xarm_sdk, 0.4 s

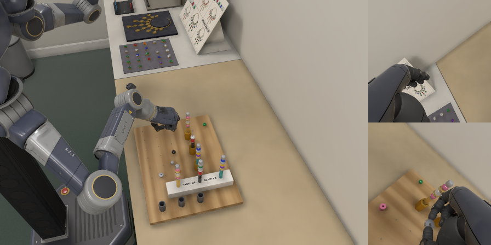R 490 -75 116, 3 4 -100, 99 15 3, 5, tips 18 32 106, 18 60 108, 7 45 65, -10 42 58, -21 41 52. L 505 339 417, 0 0 -100, -100 0 0, 96, tips 15 12 123, 21 -106 124, 4 -106 125, -13 -107 122, -28 -104 102. Base. Camera 390 -814 974, 15 65 -74, 97 -23 -1
right.set_servo_cartesian([489.7, -74.7, 116.1, 178.2, -1.9, 98.5])
right.set_gripper_position(48)
right.move_thumb(17.5, 32.1, 106.4)
right.move_index(18.3, 60.4, 108.1)
right.move_middle(6.8, 44.6, 65.0)
right.move_ring(-9.8, 42.1, 57.6)
right.move_little(-21.2, 40.9, 52.3)
left.set_servo_cartesian([504.5, 338.7, 416.8, 179.9, 0.0, -90.0])
left.set_gripper_position(850)
left.move_thumb(15.1, 12.0, 123.1)
left.move_index(21.1, -105.7, 124.2)
left.move_middle(4.0, -106.2, 125.3)
left.move_ring(-12.5, -106.9, 121.5)
left.move_little(-28.1, -104.4, 102.2)
base.move(0.0, 0.0, 0.0)

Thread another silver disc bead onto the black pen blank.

right.set_servo_cartesian([469.0, -59.6, 36.1, 178.3, -1.9, 96.5])
right.set_gripper_position(0)
right.move_thumb(17.6, 34.3, 104.6)
right.move_index(19.0, 56.3, 106.1)
right.move_middle(6.8, 44.6, 65.8)
right.move_ring(-9.9, 42.4, 58.0)
right.move_little(-20.8, 40.9, 52.3)
left.set_servo_cartesian([504.8, 338.8, 416.7, 179.9, 0.0, -90.0])
base.move(0.1, 0.1, 0.0)
